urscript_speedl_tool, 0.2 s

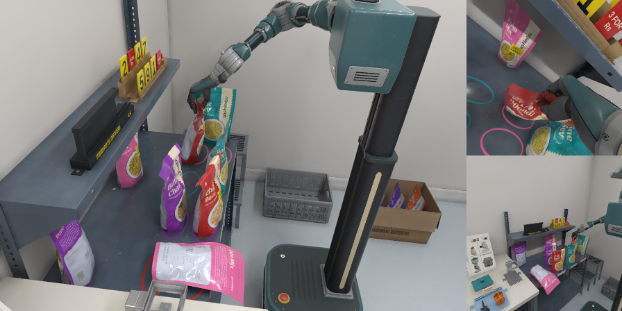R -95 633 1275, -2 100 0, -100 -2 7, 0, tips 15 49 120, 22 62 128, 4 63 127, -13 65 122, -27 83 109. Base. Camera 850, 3 55 84, 100 -5 0

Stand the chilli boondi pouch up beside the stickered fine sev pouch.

speedl(in_tool([-0.003, 0.060, -0.018, 0.25, 0.00, -0.08]), a=5)
rq_move(255)
set_thumb([0.000, 0.000, 0.000])
set_index([0.000, 0.000, 0.000])
set_middle([0.000, 0.000, 0.000])
set_ring([0.000, 0.000, 0.000])
set_little([0.000, 0.000, 0.000])
set_base([0.000, 0.000, 0.00])
